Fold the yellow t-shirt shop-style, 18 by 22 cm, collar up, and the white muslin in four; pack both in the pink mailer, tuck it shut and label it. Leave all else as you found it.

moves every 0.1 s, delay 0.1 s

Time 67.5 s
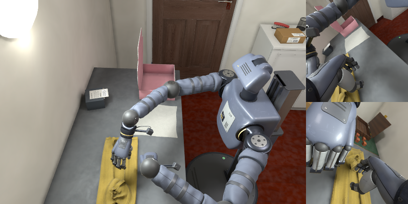C545 R470745388500600500465500406040t515520624i521574626m504574625r487575622l472577609e523707477 L501742378500600500506500400040t515480624i521426625m504426626r487425622l472423609e563717322

L501500499 B500500576
B500500577
B500500576
B500500574
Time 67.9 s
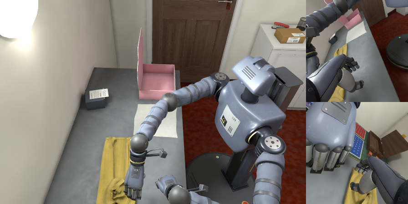C545 R488745353500600500487500401040t515520624i521574626m504574625r487575622l472577609e519706453 L520742351500600500529500404040t515480624i521426625m504426626r487425622l472423609e593717312

B500500569
B500500563
B500500555
R499500501 B500500546
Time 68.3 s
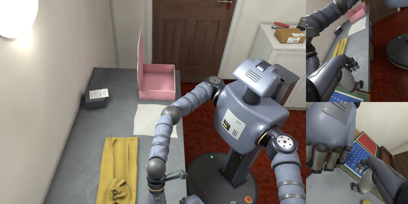C545 R510745328500600500508500400040t515520624i521574626m504574625r487575622l472577609e520706431 L542742332500600500548500412040t515480624i521426625m504426626r487425622l472423609e623717308

L499499501 B500500536
R499500501 B500500525
L499500501 B500500513
R498500502 L498500502 B504500503
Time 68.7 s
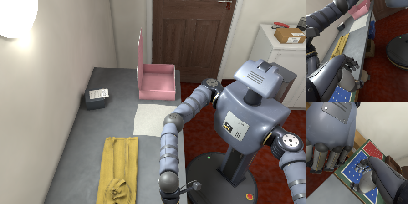C545 R522745317500600500518500402040t515520624i521574626m504574625r487575622l472577609e522706419 L554742325500600500556500417040t515480624i521426625m504426626r487425622l472423609e639717309

B514500500
B528500499
B542500500
B552500500
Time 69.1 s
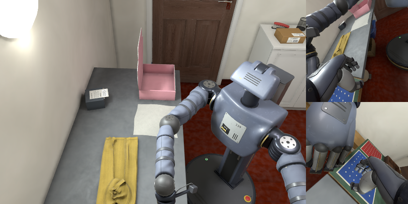C545 R516744313500600500518500402040t515520624i521574626m504574625r487575622l472577609e517706415 L548742321500600500556500417040t515480624i521426625m504426626r487425622l472423609e634717306

B557500500
B557500500
B553500500
B544500500
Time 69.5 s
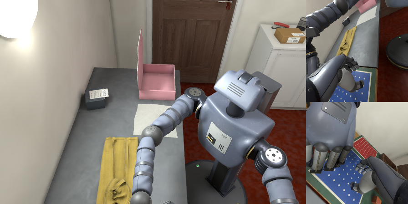C545 R495745297500600500518500402040t515520624i521574626m504574625r487575622l472577609e498707401 L527742305500600500557500418040t515480624i521426625m504426626r487425622l472423609e615717291

B533500500
B519500500
B506500497
B499500486
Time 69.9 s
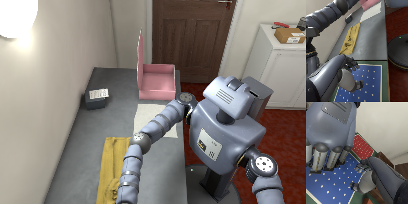C545 R485745290501600501518500402040t515520624i521574626m504574625r487575622l472577609e486707392 L517743297500600501556500417040t515480624i521426625m504426626r487425622l472423609e603717282

B499500470
R497500502 L498500501 B500500454
B500500442
B500500434
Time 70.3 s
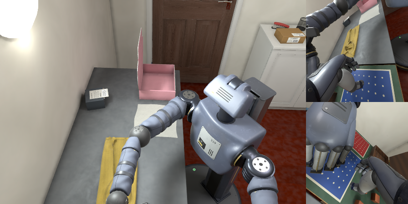C545 R473745302500600500507500400040t515520624i521574626m504574625r487575622l472577609e484706400 L505742306500600500548501412040t515480624i521426625m504426626r487425622l472423609e592717281

R501498502 L500499502 B500500432
B500500434
R500500500 B500500440
B500500450
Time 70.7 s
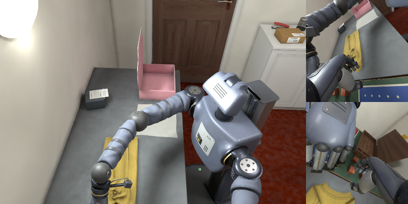C545 R451745328500600500487500401040t515520624i521574626m504574625r487575622l472577609e482707422 L484742325500600500529500404040t515480624i521426625m504426626r487425622l472423609e564717284

R501500499 B500500464
R502499498 L502499499 B500500480
L502499498
R501500498
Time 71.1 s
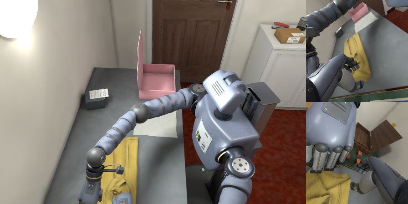C545 R443745341501600500478500402040t515520624i521574626m504574625r487575622l472577609e483707434 L475742336500600500520500402040t515480624i521426625m504426626r487425622l472423609e548717287

R501500499 L501500499
hold
hold
hold
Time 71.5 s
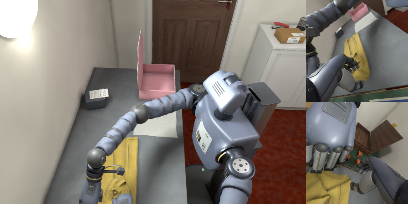C545 R443745340500600500478500402040t515520624i521574626m504574625r487575622l472577609e483707433 L476742335500600500520500402040t515480624i521426625m504426626r487425622l472423609e548717287

hold
R500503500 L499503502
R499507501t500501500i500499500m500499500r500499500l500499500 L498507505i500501500r500501500l500501500
R499511502 L498511507
R499512502t500502500e498502503 L498512508t500499500m500501500l500501500
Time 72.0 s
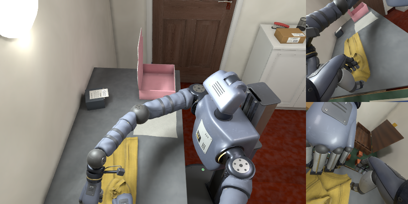C545 R443746340500600500478500402039t515520624i521574626m504574625r487575622l472577609e483707434 L475744336500600500520500402039t515480624i521426625m504426626r487425622l472423609e548717287

R499513502t500501500r500499500e498503503 L497513508t500495500i500502500m500502500
R499513502i500499500r500499500l500499500 L497515508t500498500i500501500r500501500l500501500
R499515501m500499500 L497516508t500496500i500502500m500502500
R498514501 L497516508t500501500i500501500m500501500r500501500l500502500
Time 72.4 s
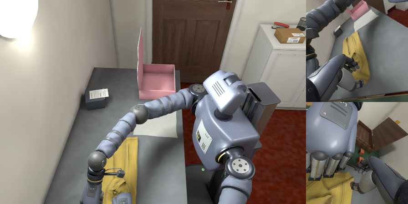C545 R443752341500600500478500402037t515521624i521573626m504573625r487573622l472576609e482710435 L474750339500600500520500402035t515477624i521428625m504428626r487426622l472424609e547720288

R499515501 L498517506
R500514501 L499517504
R501513500 L500516502i500499500
R500512500 L500515502
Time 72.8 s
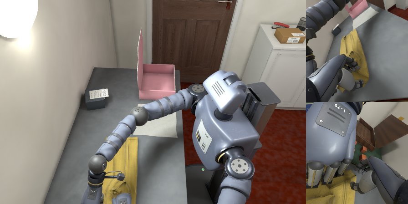C545 R442758341500600500478500402036t515521624i521572625m504572625r487573622l472575609e482713435 L473757342500600500520500402034t515478624i521429625m504428626r487427622l472426609e546723289

R500510500 L500512501
R500508500 L500510501
hold
R500501500
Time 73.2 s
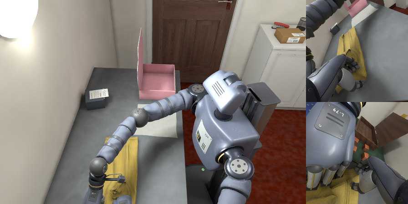C545 R442763341500600500478500402036t515521624i521572625m504572625r487573622l472575609e482716435 L473763342500600500520500402035t515478624i521428625m504428626r487427622l472426609e547725289

L500500500
L500500500
hold
R501501500 L500501500
R501502500 L500502500
R500503501 L500502500
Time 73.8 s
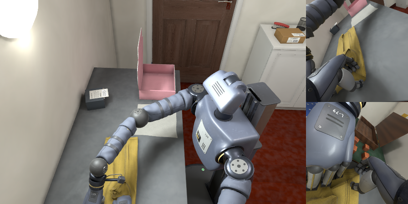C545 R443763341500600500478500402036t515521624i521572625m504572625r487573622l472575609e482716435 L473763342500600500520500402035t515478624i521428625m504429626r487427622l472426609e547726289

L500502501500501500500
R500501500
R500502500 L500501500m500499500
L500502500
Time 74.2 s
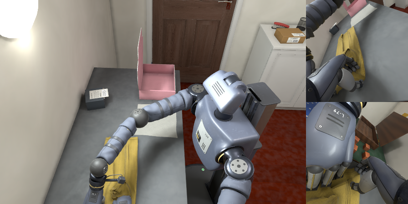C545 R442764341500600500478500402036t515521624i521572625m504572625r487573622l472575609e482717435 L473764342500600500519500402035t515478624i521428625m504429625r487427622l472426609e546726289

R500502500t500503500i500497500m500497500r500497500l500497500 Lt500498500i500502500m500501500r500502500l500502500
R500502501t500507499i500496499m500498499r500493500l500493500 L500502501t500495500m500502500r500506500l500506500
R500502502t501515497i500492498m500496499 L500502502t500497500i500503500m500503500r500503500l500503500
R500503502t502521495i500490498m501495499r500495500l500495500 L500502502t500497500i500502500m500501500r500505500l500505500
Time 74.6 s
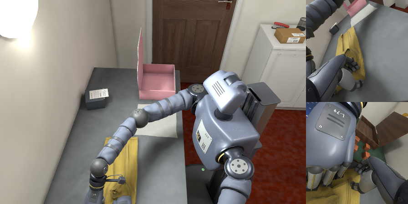C545 R443765341500600500478500402032t515523624i521570625m504570625r487570622l472572609e482717435 L473764343500600500519501402032t515476624i521429625m504430625r487430622l472428609e546726289

R501503502m501495499 L500502502t501490498i500506499m500503499r500504500
R501502502t501511497i500494499m500495499r500497500l500497500 L500503502t502483495i499509498m500505499r500504500l501504500
R500501502t500507498i500494499m500495499r500496500l500496500 L500503502t502482495i499510498m500505499r500503500
R500502502r500496500l500496500 L500502502t501488496m501504499r500503500l500503500
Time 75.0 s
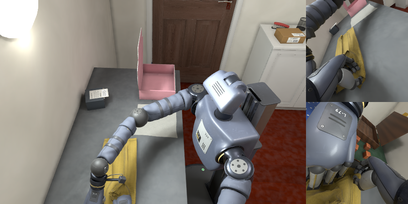C545 R443765342500600500478500402006t517542620i521561623m504565624r487565622l472567609e482717437 L473765344500600501519501402017t516466622i521435624m504434624r487435622l472433609e546727290

R500503503t500504499i500495499m500496500r500496500l500496500 L499502502i500505499m501503500r500503500l500503500
Rt500505499m500496500r500497500 L499503502t500496499i500504499m500503500r500503500l500503500
R500503503i499495499r500497500l501497500 Li500504499l500503500
R500503503t500506498i499494499m500496499 L500503502t500496499i500504499m500502500r500502500
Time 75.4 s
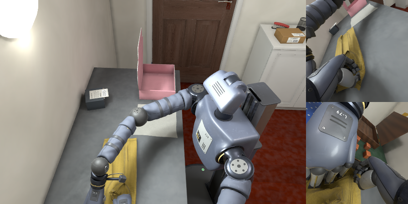C545 R443765343500600500478500402001t516544620i521558623m504561624r487560622l472562609e481718438 L472765345500600501519501402001t517456619i520441623m504439623r488439622l473437609e545727290

R500504503m500496499r500498500l500498500 L499503502t500495499i500505499m500502500r500502500l500502500
R500504503t501507498i500493498m500496499r500498500l500498500 L499503502m500502500r500502500l500502500
R499504503i500493498m500496499r500498500l500498500 L499503502t500494498i500505499m500502500r500502500
R499504503t501508497m500496499r500498500l500498500 L499503502t500493498i500506499m500503500r500502500l500502500
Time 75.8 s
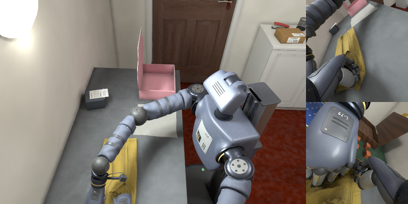C545 R444765344500600500478500402000t516544621i521558624m504560624r487557622l472559609e480718440 L472765345500600501519501402000t517456620i521442623m504441623r488442622l472440609e545727290

R500504503i499492498 L499504502
R500505503t501508497m500495499r500498500l500499500 Lt500492497i500506498r500502500l500502500
Rl500499500 L500503501t500491497i500507498m500503500l500502500
R499505501t501509496i500491497l500499500
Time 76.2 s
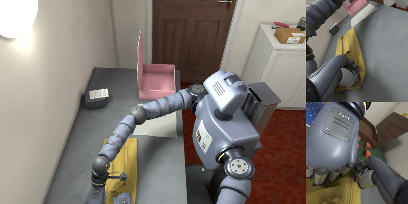C545 R444765345500600499478499402000t516544621i520557625m504559625r487555622l472557609e480718441 L472765346500600501519501402000t517457621i521443624m504443624r488444622l472442609e545727290

Rt501510496m500495498r500499500l500498500 Lt500490496r500501500
L499504500t500489496i499508497m500503499r500502500l500501500
hold
Ll500501500
Rr500499500 Li500509497m501503499l500501500
R499504501
R499500501500500500500 L500500500
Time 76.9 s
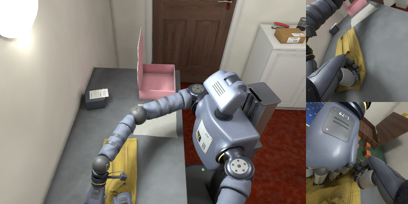C545 R444765345500600499478499402000t516544621i521557625m504558625r487553622l472555609e480718441 L472765346500600501519501402000t517456622i521442625m504444624r488447622l472444609e545727290

R499496502 L500496501499500500500
R499491502i499491497 L500491502m500504499r500501500
R500487502499500501500t501510496 L500487503499500500500l500501500
R501485503 L500485504499500500500t500489496i499510497
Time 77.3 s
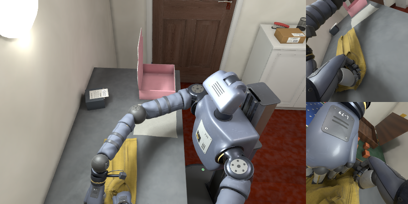C545 R443763346500600499478499402000t516544621i521556625m504556624r487553622l472555609e479717442 L472762347500600500519500402000t517456622i521442625m504444625r488447622l472445609e544726290

R500485504499500500500m501497499 L500485504499500500500
R500485504499500500500i500491497 L500485504498500500500t500488495m500504498
R500484504498500500500t501511496l500499500 L500484505t500487495i499511496r500501500l500501500
R500482506498500500500 L500483506498500499500
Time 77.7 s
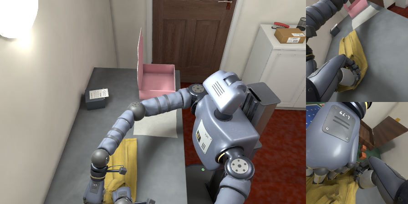C545 R443756347499600497478497402000t516544621i521556625m504556624r487553622l472555609e478714445 L472756348500600497519497402000t517456622i521442625m504445625r488447622l472446609e542723291

R500482507498500500500t501511496m500496499r500499500 L500482507498500499500i500511496m500504498
R500483508497500501500i499490497 L499482508498500499500
R500483509497500501500t501511495l500499500e496491516 L500483509497500499500m500505498e495495503
R500482511497500500500t501512495i499490496m500496498r500499500 L500483511497500500500r500501500e491488505
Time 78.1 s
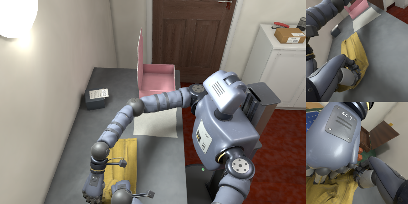C545 R443748350498600493478493403000t516544622i521556625m504555625r487552622l472554609e477712450 L472748351501600494519494402000t517456622i521442625m504445625r488448622l472446609e539720293

R500482511497500500500i499490496m500496498 L499482512497500500500e491485505
R500483512497500501500 L499482512497500499500i499512496l500501500
R499483513497500501500 L500483513497500499500
R499483514496500501500t502513495 L500484514497500500500
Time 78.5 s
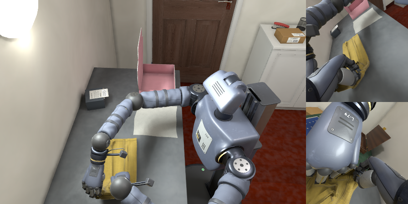C545 R443741355497599489478488403000t515544622i520556625m504555625r487551622l472553609e475709457 L472740356502599490519490402000t517456622i521442626m504445625r488449622l472447609e535715295

R500484516496499500500 L500485515497501500500t500486494
R500485517497499500500 L500485516497501499500
R500486516497499501500i500489496r500499500 L499486517497501499500
R500487517496499501500m500495498l500499500 L499487517497500499500
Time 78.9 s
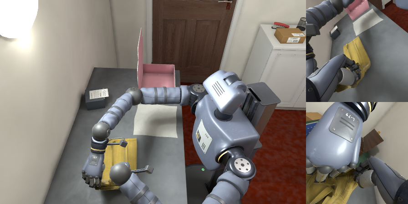C545 R443734362497599483479483404000t515544622i520556625m504555625r487551622l472553609e474708465 L472733363503599485518485403000t517456622i521443626m504445625r488449622l472447609e529710299

R500488518496500501500 L500488517497500500500
R500490518497500501500 L500490518497501500500
R500491518497499500500 L500491519497501500500
R499493518497499500500e502499521 L499493518497500499500
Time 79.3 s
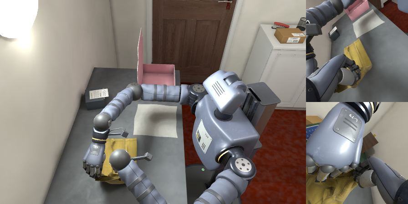C545 R443729369495597478480477405000t515544622i521556625m504555625r487550622l472552609e474708474 L471729370503598480517480403000t517456623i521443626m504445625r488449622l472447609e524706305

R499494518497500500500e503500522 L499493517497500499500
R500494518497500501500 L500494517497501500500e491490513
R500494517497499501500 L500495517498501500500
R500495515497499500500 L500495516498500500500
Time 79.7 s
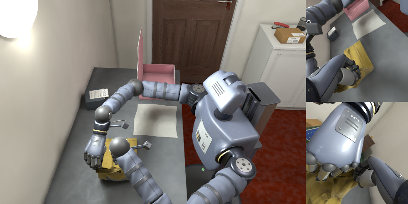C545 R442726377494596473481472406000t515544622i521556625m504555625r487550622l472552609e475708483 L471726378504597476516476404000t517456623i521443626m504445625r488449622l472447609e519702311

R500497514498499500500 L500496515498500500500
R500497514498500500500 L500497514498501500500
R500498513498500500500 L500498513
R500498512498500501500 L500498512499500500500
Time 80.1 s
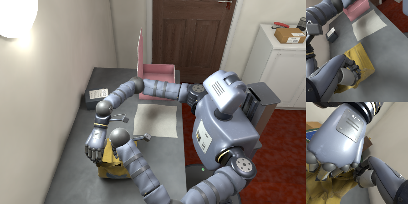C545 R442724383494595469481469407000t515544622i521555625m504555625r487550622l472552609e476710490 L471724384504596473515473405000t517456623i521443626m504445625r488449622l472447609e516699316

R500499510 L500498510499500500500
R500500506 L500499506499500500500
R500500502
hold
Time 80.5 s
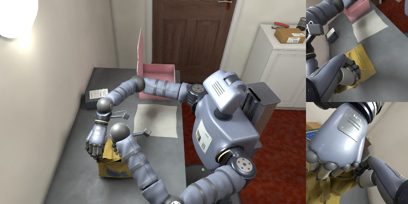C545 R442724387493595468482467407000t515544622i521555625m504555625r487550622l472552609e477711494 L471724388504596472515471405000t517456623i521443626m504445625r488449622l472447609e514698320

hold
hold
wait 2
R500500499499499500500 L500500499
R499500498 L499500498 B499500498
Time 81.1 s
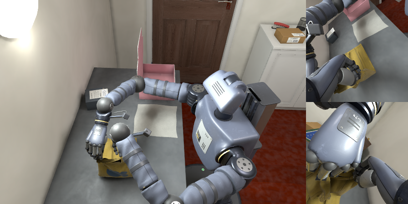C545 R442724387494595468482468407000t515544622i521555625m504555625r487550622l472552609e477711494 L471724388504596472515471405000t517456623i521443626m504445625r488449622l472447609e514698320

R498500497 L498500497 B497500495
R497499496 L497500496500499499500 B496500492
R496499494500499500500 L496499495 B494500489
R495499491 L494500493500499500500 B493500486
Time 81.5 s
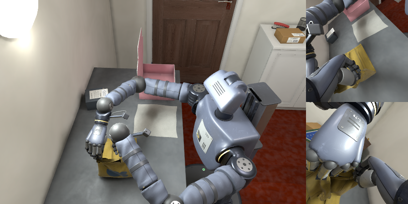C545 R441724387494594468482467407000t515544622i521555625m504555625r487550622l472552609e479712494 L470724388504596472515472405000t517456623i521443626m504445625r488449622l472447609e514698321

R494500488500498500500 L494500491500498501500 B491500484
R493499486500497500500 L494500488499497500500 B490500483
R493500483500497500500 L493500485500497500500 B489500481
R493500481500497501500 L492499484500497500500 B489500479
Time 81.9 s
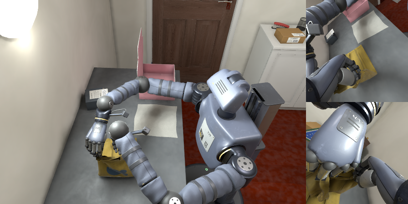C545 R441724390494594468480467408000t515544622i521555625m504555625r487550622l472552609e484712493 L470724390504596471513471405000t517456623i521443626m504445625r488449622l472447609e514699324

R491500480500497501500 L492500484500496500500 B488500478
R491499478500497500500 L492500483500496500500 B488500477
R492499477500496500500 L492500480500496500500e506497490 B487500477
R493500476500496500500 L492499479500496500500 B487500477
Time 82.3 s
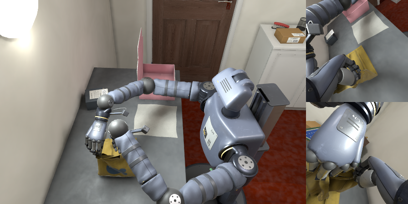C545 R440724392493594468479467408000t515544622i521555625m504555625r487550622l472552609e492711490 L469724392504596472512471405000t517456623i521443626m504445625r488449622l472447609e514699326

R493500475500496501500 L492499479500496501500 B488500478
R493499475500496501500e497492469 L493499480500496501500 B489500479
R493500476500496500500 L493500481500496500500 B489500480
R494500477500496500500 L494500481500496500500 B490500482
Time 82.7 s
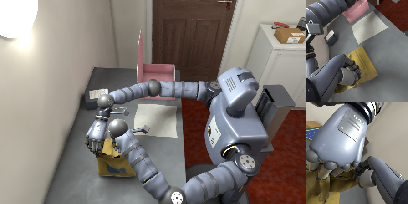C545 R440724393493594468479467408000t515544622i521555625m504555625r487550622l472552609e500710484 L469724392503596472512471405000t517456623i521443626m504445625r488449622l472447609e515699328

R495500478500496500500 L496500482499496500500 B491500484
R496500480500497501500 L496500484499496500500 B492500486
R497500482500497501500 L497500485500497500500 B493500488
R498499485500497500500 L498500487500498500500 B495500491
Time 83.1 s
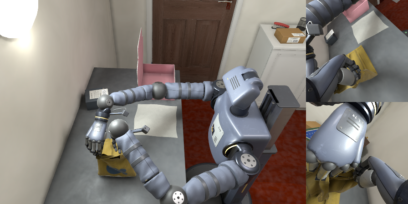C545 R440724391493594468479467408000t515544622i521555625m504555625r487550622l472552609e507708475 L469724392503596471513471405000t517456623i521443626m504445625r488449622l472447609e517699328

R500499487500498500500 L500500489500498500500 B497500494
R500500489500499500500 L500500491500498500500
R500501491500499500500 L501500493500498500500
R501500493500499500500 L501500495
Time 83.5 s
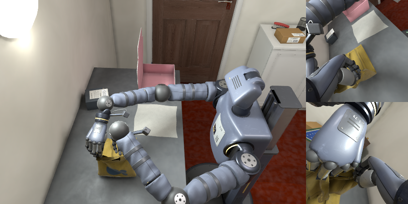C545 R441724389493594468481467408000t515544622i521555625m504555625r487550622l472552609e510706469 L470724390504596471514471405000t517456623i521443626m504445625r488449622l472447609e518700327

R502499496 L501500496
R501499499
hold
hold
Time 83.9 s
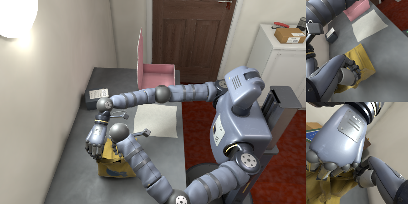C545 R441724387493594468482467407000t515544622i521555625m504555625r487550622l472552609e510705466 L470724388504596471515471405000t517456623i521443626m504445625r488449622l472447609e519700325

L500500501
hold
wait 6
R500500504 L500500505499500500500
R500501509 L500501509
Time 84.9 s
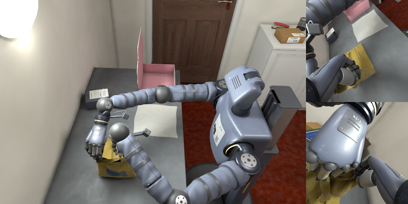C545 R441724387493594468482467407000t515544622i521555625m504555625r487550622l472552609e510705466 L470724388504596471515471405000t517456623i521443626m504445625r488449622l472447609e519700326

R500501513e499500517 L500501512498501500500
R500502514499501500500 L500502514498501500500
R500502514 L500502515498501500500
R500504515 L500503515498501499500
